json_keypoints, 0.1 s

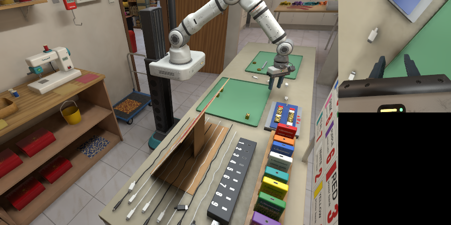R 670 3 68, 1 0 -100, -72 -69 0, 43. Base. Camera 706 -1103 642, -47 65 -59, 84 53 -9
{"arm": {"points": [669.4, 2.9, 187.5, 692.7, 24.4, 67.6, 647.7, -19.1, 67.4]}, "base": [0.0, 0.0, 0.000]}

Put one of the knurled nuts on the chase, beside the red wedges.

{"arm": {"points": [643.9, 64.0, 186.9, 660.6, 88.8, 67.0, 628.9, 39.0, 66.9]}, "base": [0.1, 0.0, 0.000]}
